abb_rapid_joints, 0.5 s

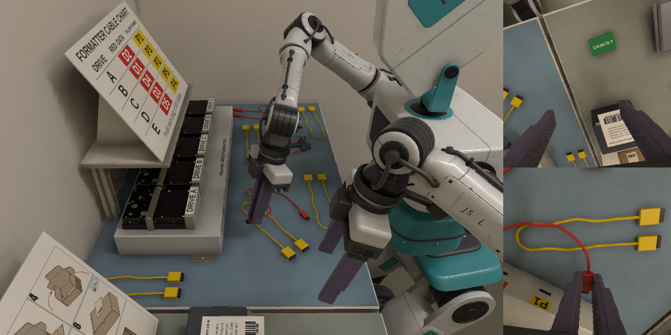R joints 128 5 -117 94 116 -62 62, 463 36 69, 24 7 -97, -28 96 0, 14. L joints 151 70 -113 115 115 -100 30, 376 321 208, 25 -6 -97, 26 97 0, 90. Torso joints 244. Base. Camera 540 712 722, -8 -80 -60, -99 11 -1
T_ROB_R: MoveAbsJ [128.0,5.1,-116.7,94.0,115.6,-61.9,61.8], vmax, fine, tool0;
T_ROB_R: g_MoveTo 13.8;
T_ROB_L: MoveAbsJ [151.2,70.3,-113.4,115.1,115.3,-100.1,30.2], vmax, fine, tool0;
T_ROB_L: g_MoveTo 90.0;
Set_torso [244.1];
Set_base [0.0,0.0,0.0];

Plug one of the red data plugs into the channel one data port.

T_ROB_R: MoveAbsJ [123.9,-4.3,-122.5,79.4,118.0,-63.8,78.3], vmax, fine, tool0;
T_ROB_R: g_MoveTo 0.1;
T_ROB_L: MoveAbsJ [151.2,70.4,-113.4,115.1,115.3,-100.1,30.2], vmax, fine, tool0;
